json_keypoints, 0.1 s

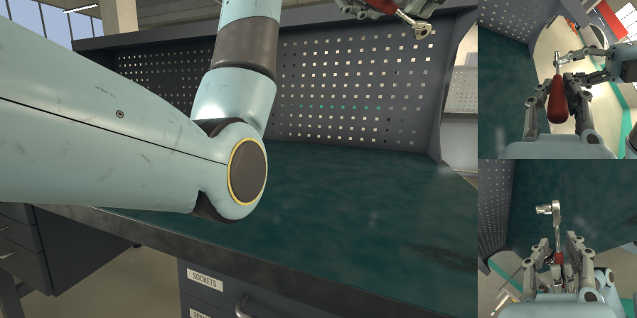R 708 -17 340, 27 41 -87, -69 -55 -47, 34. L 670 25 341, 71 -64 -30, -31 -67 67, 20. Head 26 16. Camera 167 41 202, 87 42 -27, 44 -90 0
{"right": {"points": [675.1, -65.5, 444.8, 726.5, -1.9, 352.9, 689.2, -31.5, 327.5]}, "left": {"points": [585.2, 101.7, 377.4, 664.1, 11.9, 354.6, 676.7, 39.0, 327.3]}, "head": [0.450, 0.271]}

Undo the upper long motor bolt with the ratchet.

{"right": {"points": [670.6, -72.5, 458.5, 721.9, -9.1, 366.5, 684.7, -38.6, 341.1]}, "left": {"points": [584.9, 101.8, 377.5, 667.0, 18.6, 348.3, 673.3, 32.3, 334.5]}}
